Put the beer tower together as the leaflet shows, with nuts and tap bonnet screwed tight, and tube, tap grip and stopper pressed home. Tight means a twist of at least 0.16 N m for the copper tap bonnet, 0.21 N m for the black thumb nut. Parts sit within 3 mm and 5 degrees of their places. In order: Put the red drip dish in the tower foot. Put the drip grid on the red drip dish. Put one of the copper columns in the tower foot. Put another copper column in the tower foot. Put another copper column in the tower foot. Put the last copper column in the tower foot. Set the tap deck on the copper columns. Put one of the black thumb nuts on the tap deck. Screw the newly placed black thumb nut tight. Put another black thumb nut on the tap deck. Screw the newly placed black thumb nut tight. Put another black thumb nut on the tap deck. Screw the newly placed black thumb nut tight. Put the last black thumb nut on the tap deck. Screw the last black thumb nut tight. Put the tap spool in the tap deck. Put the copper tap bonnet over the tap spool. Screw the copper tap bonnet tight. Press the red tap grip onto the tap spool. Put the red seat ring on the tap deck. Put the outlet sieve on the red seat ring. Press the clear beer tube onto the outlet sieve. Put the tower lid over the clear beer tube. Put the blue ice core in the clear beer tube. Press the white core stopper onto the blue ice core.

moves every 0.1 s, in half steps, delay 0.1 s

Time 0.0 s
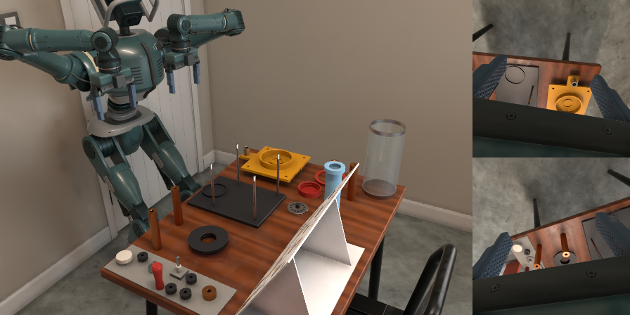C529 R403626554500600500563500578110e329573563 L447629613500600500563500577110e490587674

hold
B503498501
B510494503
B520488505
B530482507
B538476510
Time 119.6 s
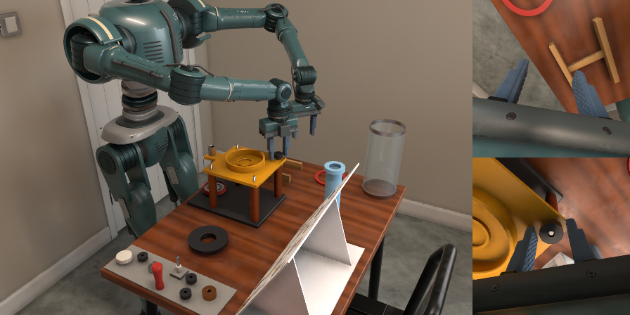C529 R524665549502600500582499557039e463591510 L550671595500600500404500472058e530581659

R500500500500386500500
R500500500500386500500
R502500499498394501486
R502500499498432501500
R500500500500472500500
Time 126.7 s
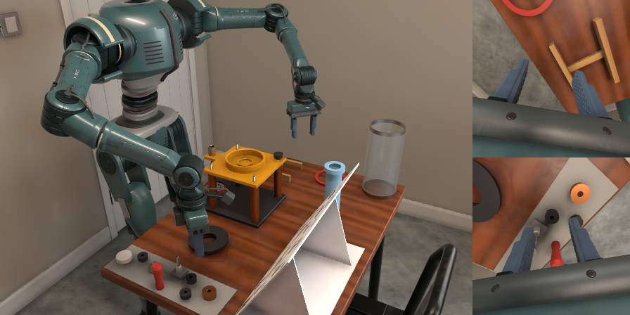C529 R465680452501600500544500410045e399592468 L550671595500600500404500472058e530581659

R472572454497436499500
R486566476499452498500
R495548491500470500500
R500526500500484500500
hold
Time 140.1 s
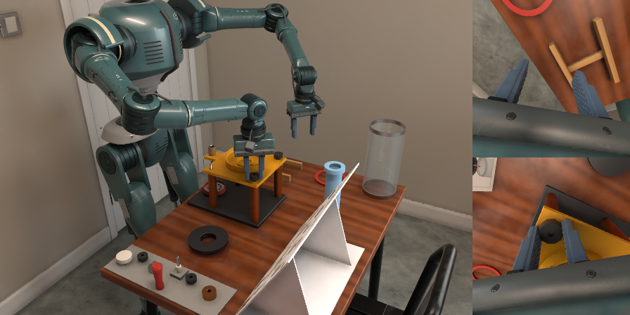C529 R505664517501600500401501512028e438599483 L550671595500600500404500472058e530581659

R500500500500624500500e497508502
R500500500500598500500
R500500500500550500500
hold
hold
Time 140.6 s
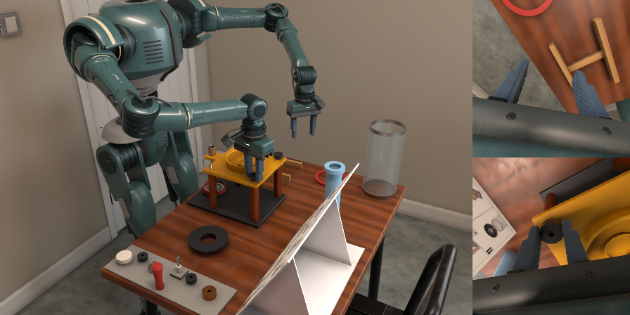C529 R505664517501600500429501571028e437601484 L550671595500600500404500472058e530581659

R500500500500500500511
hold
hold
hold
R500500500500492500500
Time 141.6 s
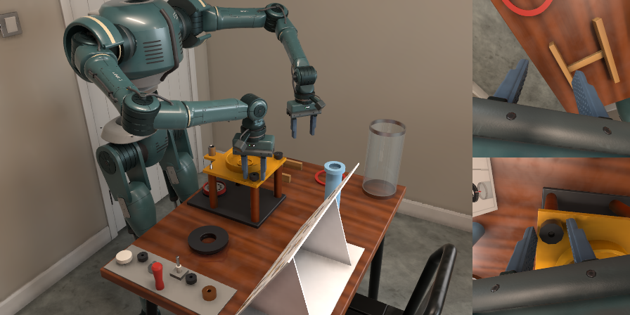C529 R504664517501600500400501500039e438598483 L550671595500600500404500472058e530581659

R501500502500376500500
R501500502500376500500
R500500500500376500500
R499500498500378500500
R500500500501376497500
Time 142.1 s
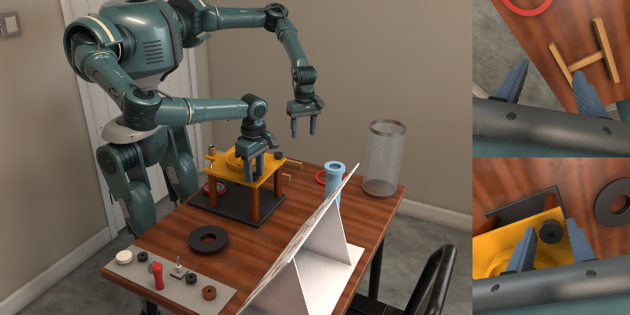C529 R504664517501600500456500410039e439595483 L550671595500600500404500472058e530581659

R500500500502376499500
R500500500500374500500
R502498499500376500500e506480499
R500500500499376498500
R500500500499376498500
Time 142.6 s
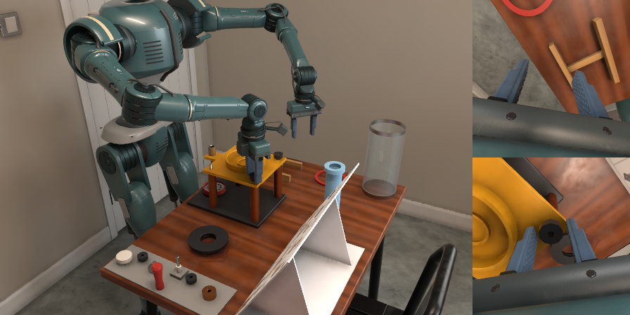C529 R504664517501600500562499422039e440592482 L550671595500600500404500472058e530581659

R500500500500376500500
R500500500500378500500
R500500500500378500500
R500500500500378500500
R500500500500376500500
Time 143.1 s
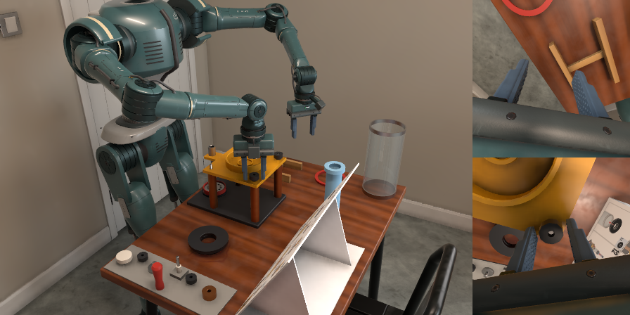C529 R504664517501600501598499522039e440590483 L550671595500600500404500472058e530581659

R500500500499376498500
R500500500499378498500
R500500500498376501500
R500500500498384501486
R500500500500428500500
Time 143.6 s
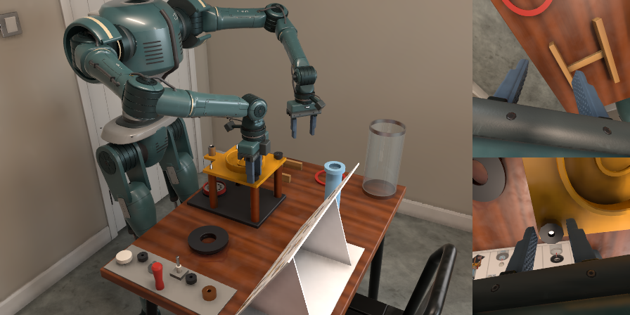C529 R504664517501600500534500594039e441589483 L550671595500600500404500472058e530581659

R500500500500472500500
hold
R499500498500508500500
R499500498500550500495
R499500498500596500500
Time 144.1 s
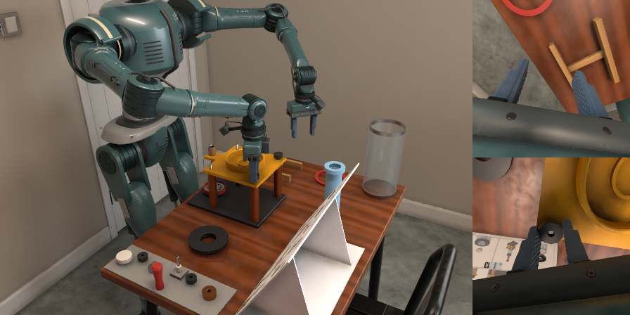C529 R504664517501600500526500597029e441589483 L550671595500600500404500472058e530581659

R500500500500620500500e500500500
R500500500500622500500
R500500500502622499500
R500500500502624499500
R500500500500624500500
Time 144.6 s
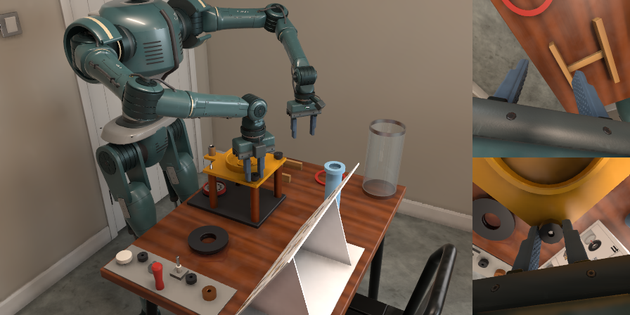C529 R504664517501600500598499521029e440590483 L550671595500600500404500472058e530581659

R500500500502624499500
R500500500502624499500
R500500500500624500500
R500500500500624500500
R500500500500624500500e501504502
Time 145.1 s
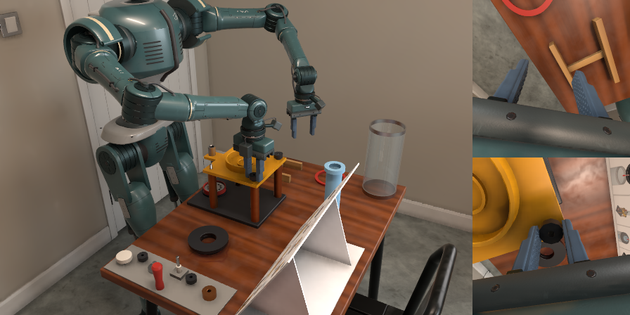C529 R504664517501600500570499429029e440592483 L550671595500600500404500472058e530581659

R500500500500624500500
R502500499502624499500
R502500499502624499500
R502500499500624500500
R502500499500624500500
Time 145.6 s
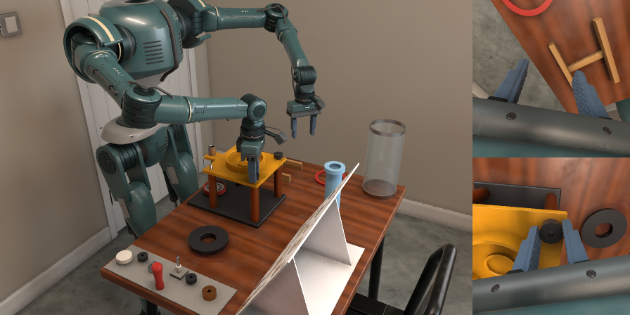C529 R504664517501600500455500410029e439595483 L550671595500600500404500472058e530581659

R502500499502624499500
R502500499502622499500
R502500499500624500500
R502500499500624500500e498506501
R501500497500622500500
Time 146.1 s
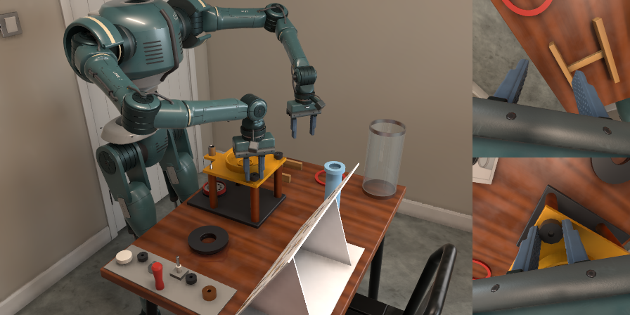C529 R505664518501600500400501490029e438598483 L550671595500600500404500472058e530581659

R501500497500622500500
R499500498500614500500
R499500498500576500500
hold
hold
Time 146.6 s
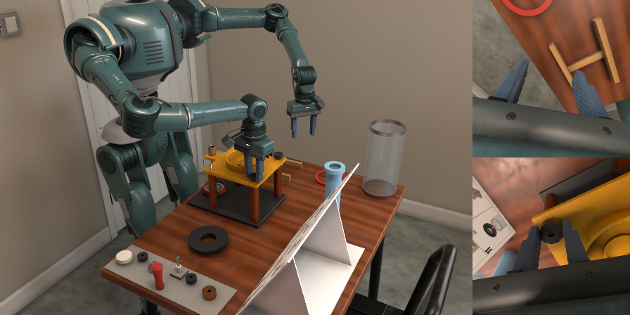C529 R505664517501600500429501571029e437601484 L550671595500600500404500472058e530581659

hold
R499500498500500500510
hold
R500500500
hold
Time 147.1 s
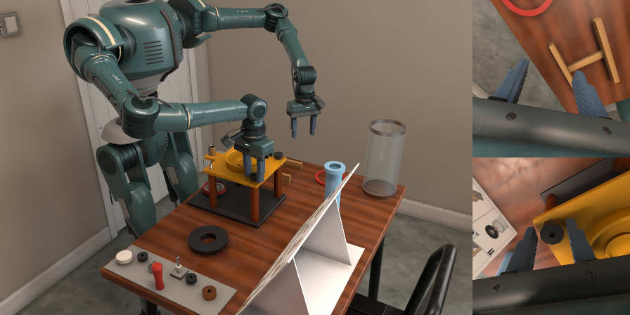C529 R505664517501600499430501571039e437601484 L550671595500600500404500472058e530581659

R501500502500472500500
R500500500500424500500
R500500500500390500500
R500500500500378500500
R500500500500376500500
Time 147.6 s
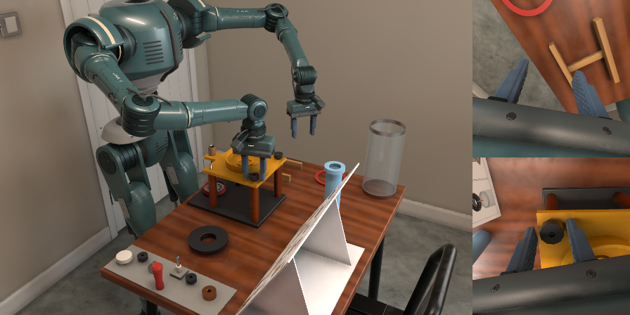C529 R505664517501600500401501511039e438599483 L550671595500600500404500472058e530581659

R500500500500376500500
R500500500500376500500
R500498500500378500500
R500500500500376500500
R500500500500376500500e503482498
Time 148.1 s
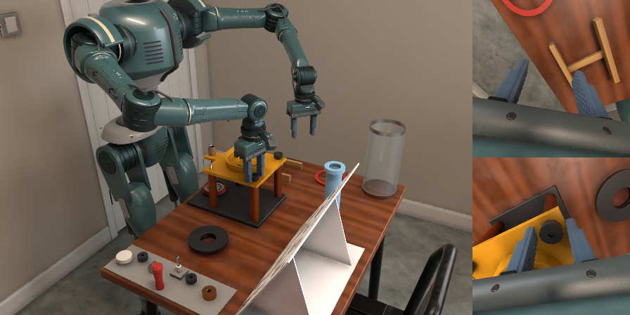C529 R505664517501600500447501415039e439596483 L550671595500600500404500472058e530581659

R500500500500376500500
R500500500500376500500
R500500500500378500500
R500500500500376500500
R500500500500378500500
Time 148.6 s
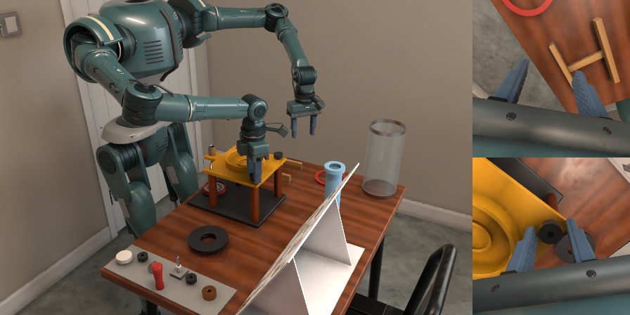C529 R505664517501600500553499415039e440592483 L550671595500600500404500472058e530581659

R500500500500376500500
R500500500500378500500
R500500500500378500500
R500500500500378500500
R500500500500376500500
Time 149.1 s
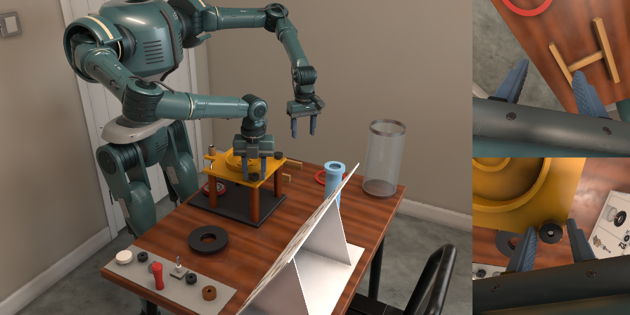C529 R504664517501600500599499511039e440590483 L550671595500600500404500472058e530581659

R500500500500376500500
R500500500500376500500
R500500500500378500500
R500500500500376500500
R500500500500404500486
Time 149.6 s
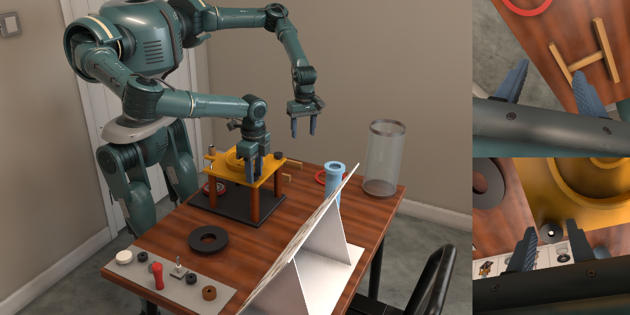C529 R504665517501600500534500594039e441589483 L550671595500600500404500472058e530581659

R500500500500450500500
hold
hold
R499500498500528500500e503496501
R499500498500576500495
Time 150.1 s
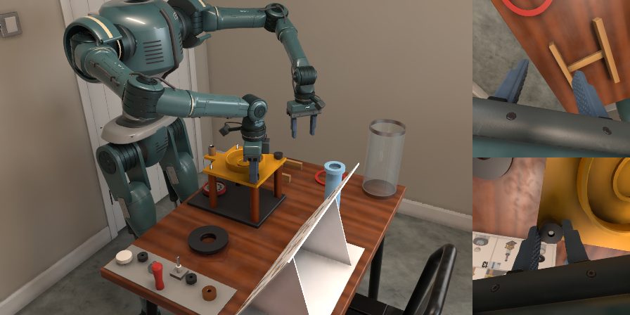C529 R504665517501600500519499598029e441588483 L550671595500600500404500472058e530581659

R500500500500610500500
R500500500500622500500
R500500500501622502500
R500500500501622502500
R500500500500624500500
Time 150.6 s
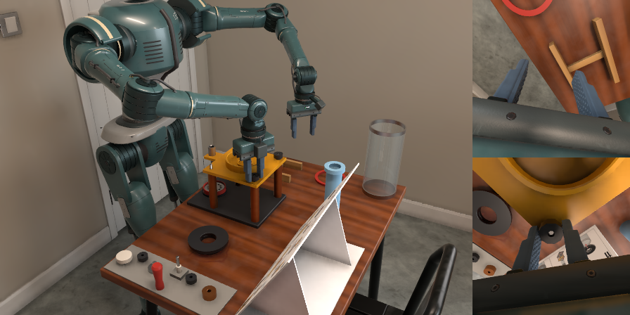C529 R504665517501600500595499531029e440590483 L550671595500600500404500472058e530581659

R500500500500624500500e500502500
R500500500500624500500
R500500500500624500500
R500500500500624500500
R500500500500624500500
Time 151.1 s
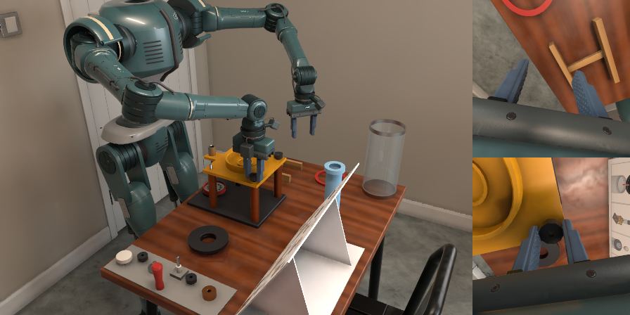C529 R504665517501600500570499428029e440592483 L550671595500600500404500472058e530581659

R502500499500624500500
R502500499500624500500
R502500499500624500500
R502500499502624499500
R502500499502624499500e497506499
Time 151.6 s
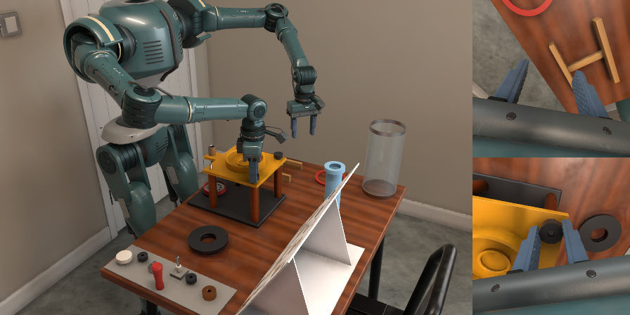C529 R504665517501600500466500406029e439595483 L550671595500600500404500472058e530581659

R502500499500624500500
R502500499500622500500
R502500499500624500500
R502500499500626500500
R502500499502624499500
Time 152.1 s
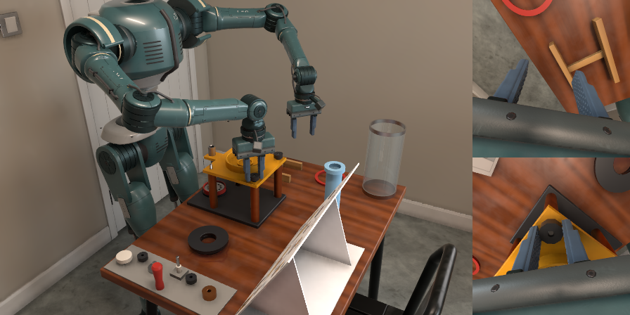C529 R505665517501600499400501490029e438598483 L550671595500600500404500472058e530581659

R501500497502622499500
R501500497500624500500
R499500498500598500500
R499500498500550500500
hold
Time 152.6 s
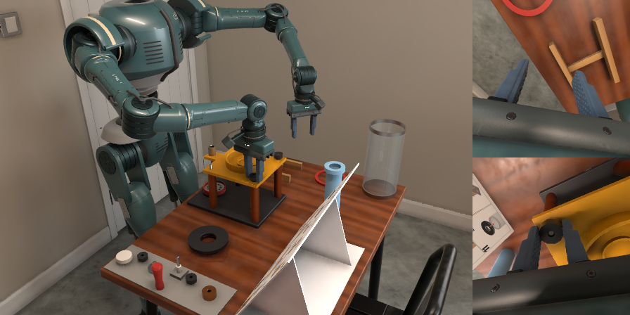C529 R505665517502600500429501570029e437601484 L550671595500600500404500472058e530581659

hold
R499500498500500500510
hold
hold
R501500502
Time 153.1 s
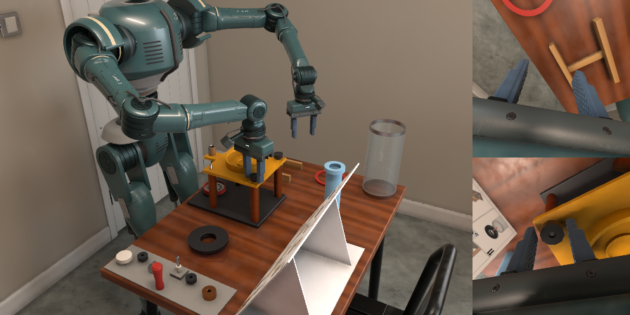C529 R505665517502600500430501571039e437601484 L550671595500600500404500472058e530581659

R501500502500492500500
R501500502500450500500e503486498
R500500500500404500500
R500500500500382500500
R500500500500378500500
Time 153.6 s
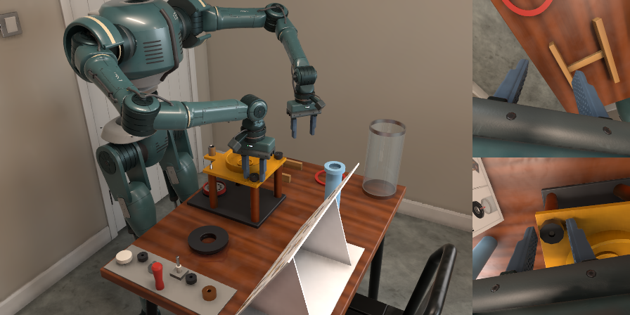C529 R505665517501600500402501522039e438599483 L550671595500600500404500472058e530581659

R500500500500376500500
R500500500500374500500
R500500500500376500500
R500500500499378498500
R500500500499378498500
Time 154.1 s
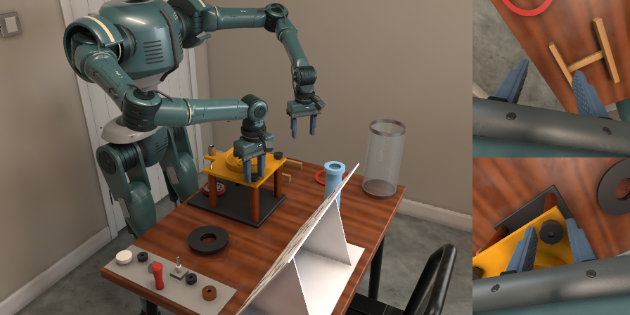C529 R505665517501600500438501421039e439596483 L550671595500600500404500472058e530581659

R500498500500378500500
R500500500500374500500
R500500500500376500500
R500500500500378500500
R500500500500376500500
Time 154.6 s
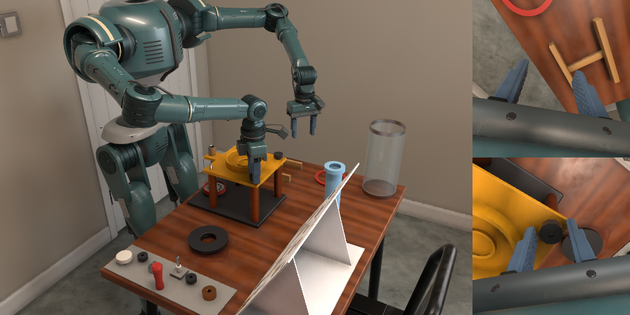C529 R505665517501600500543500410039e439593483 L550671595500600500404500472058e530581659

R500500500500376500500e503482498
R500500500500376500500
R500500500500376500500
R500500500500376500500
R500500500500378500500
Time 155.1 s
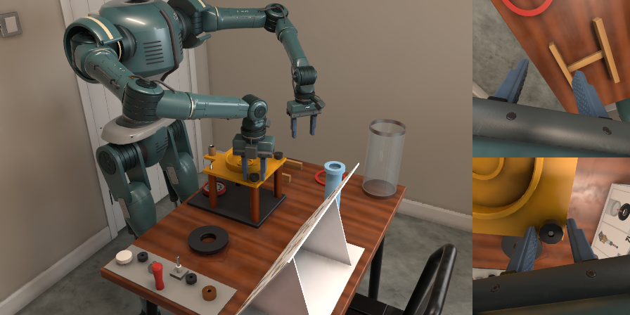C529 R504665517501600500600499499039e440590483 L550671595500600500404500472058e530581659

R500500500500376500500
R500500500500376500500
R500498500500376500500
R500500500500378500500
R500500500500384500486
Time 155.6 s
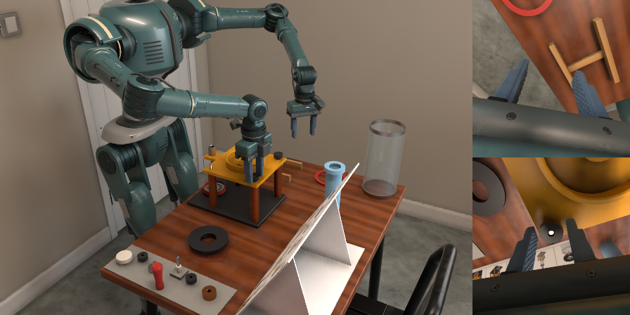C529 R504665517501600500553499585039e441589483 L550671595500600500404500472058e530581659

R500500500500426500500
hold
R499500498500496500500
R499500498500508500500
R499500498500548500496
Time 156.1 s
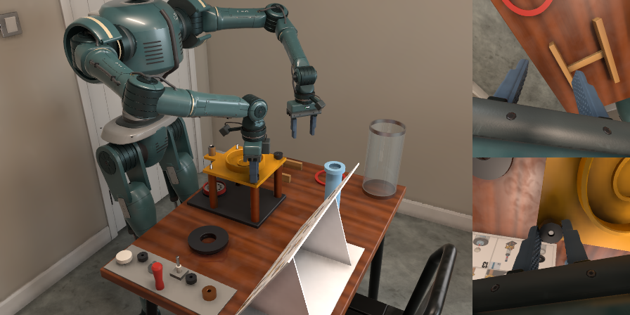C529 R504665517501600500513500599028e441588483 L550671595500600500404500472058e530581659

R499500498500590500500
R499500498500612500500e500500500
R500500500500616500500
R500500500500618500500
R500500500500618500500
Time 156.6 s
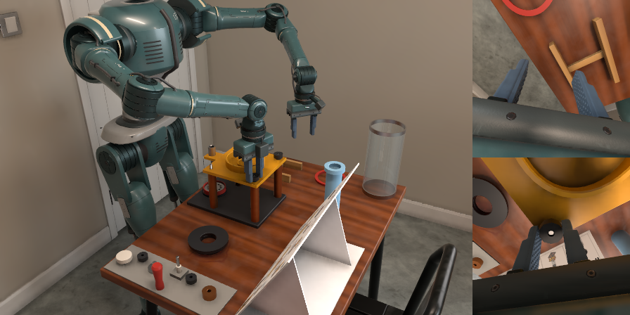C529 R504665517501600500589499546028e441589483 L550671595500600500404500472058e530581659

R500500500500616500500
R500500500500618500500
R500500500502618499500
R500500500502618499500
R500500500500616500500
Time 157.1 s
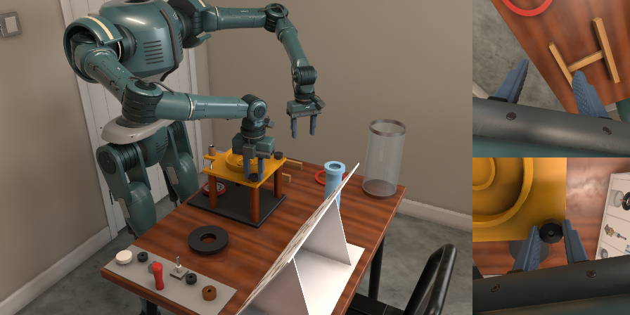C529 R504665517502600500584499445028e440592483 L550671595500600500404500472058e530581659

R500500500500616500500e497504499
R502500499500618500500
R502500499500618500500
R502500499500618500500
R502500499502616499500
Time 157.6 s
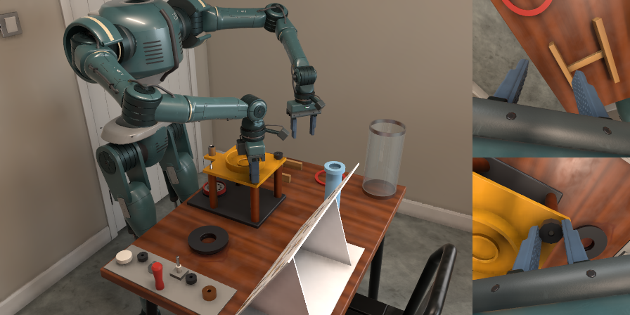C529 R504665517501600500493500400028e439594483 L550671595500600500404500472058e530581659

R502500499502618499500
R502500499500618500500
R502500499500616500500e501504502
R500500500501618502500
R500500500502618499500
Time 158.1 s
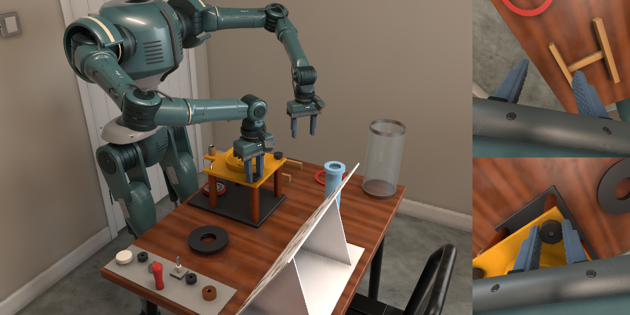C529 R505665517501600500410501456027e439596483 L550671595500600500404500472058e530581659

R500500500500620500500
R499500503500620500500
R501502502500612500500
R500502500502572499500
R500502500502530499500
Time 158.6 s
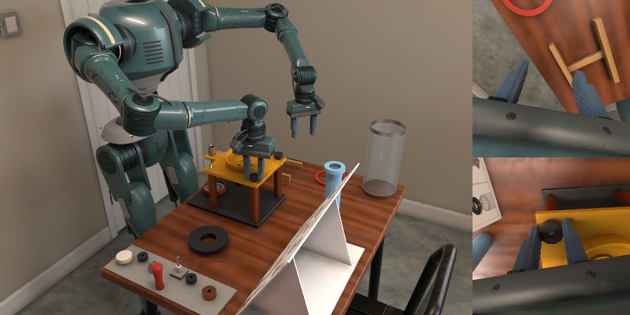C529 R505665517501600500411501546028e438600484 L550671595500600500404500472058e530581659

hold
hold
R500500500500532500500
R500500500500558500500
R500500500500546500500
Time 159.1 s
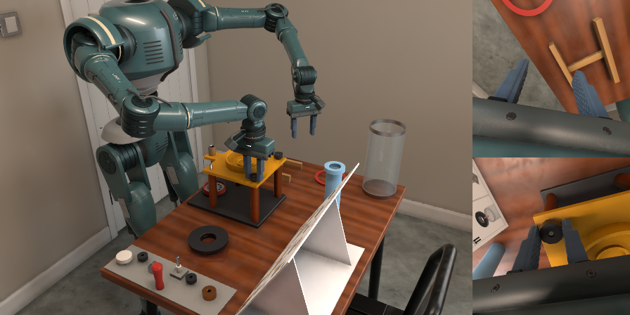C529 R505665517502600500423501564029e437601484 L550671595500600500404500472058e530581659

R500500500500520500500
R502500499500506500495
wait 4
R502500499500502500513
hold
hold
hold
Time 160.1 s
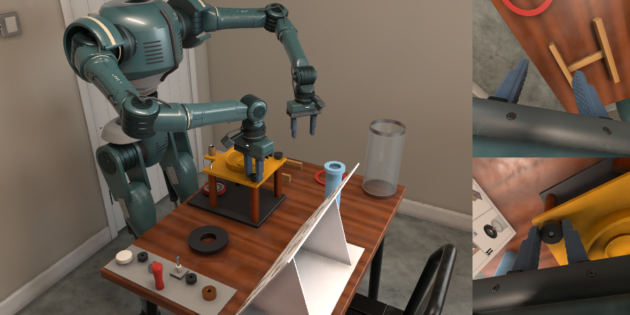C529 R505665517501600500429501571029e437601484 L550671595500600500404500472058e530581659

hold
hold
hold
hold
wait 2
R497478499500494500500
